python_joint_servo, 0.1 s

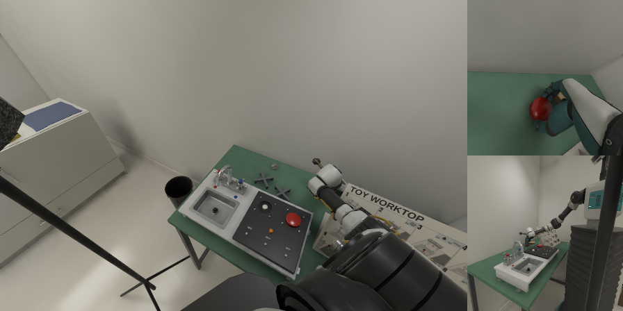R joints -1 45 57 9 -64 96, 260 -707 822, 0 0 -100, -22 -98 0, 49, tips 15 15 124, 24 79 125, 6 79 125, -10 40 64, -21 40 58. Torso joints 463. Base. Head -30 44. Camera 61 -48 1569, 62 -36 -70, -50 -87 0
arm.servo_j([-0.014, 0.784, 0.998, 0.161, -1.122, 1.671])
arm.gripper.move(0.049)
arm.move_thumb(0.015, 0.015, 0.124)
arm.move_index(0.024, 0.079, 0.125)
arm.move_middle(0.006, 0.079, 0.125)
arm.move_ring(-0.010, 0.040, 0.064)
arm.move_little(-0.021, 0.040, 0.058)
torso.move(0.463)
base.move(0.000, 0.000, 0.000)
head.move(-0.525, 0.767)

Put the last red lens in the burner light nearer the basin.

arm.servo_j([-0.027, 0.794, 1.020, 0.172, -1.135, 1.676])
arm.gripper.move(0.034)
arm.move_thumb(0.016, 0.036, 0.121)
arm.move_index(0.023, 0.068, 0.124)
arm.move_middle(0.006, 0.068, 0.123)
arm.move_ring(-0.010, 0.040, 0.061)
arm.move_little(-0.021, 0.040, 0.056)
head.move(-0.523, 0.767)
